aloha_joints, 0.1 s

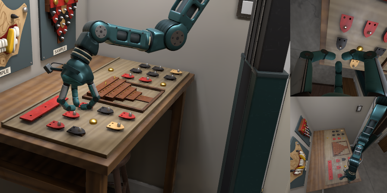R joints -29 26 77 14 -65 158, 512 272 107, 0 0 -100, -65 -76 0, 19, tips 0 -18 137, 15 9 136, -15 9 136. Torso joints 811. Base. Camera 329 1295 601, -2 -92 -39, -100 -1 7
[-0.513, 0.452, 1.345, 0.248, -1.142, 2.765, 0.13, 0.000, -0.018, 0.137, 0.015, 0.009, 0.136, -0.015, 0.009, 0.136, 0.811, 0.000, 0.000, 0.000]

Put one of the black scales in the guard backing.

[-0.518, 0.432, 1.355, 0.205, -1.118, 2.832, 0.13, 0.000, -0.017, 0.137, 0.015, 0.009, 0.136, -0.015, 0.009, 0.136, 0.811, 0.000, 0.000, 0.001]
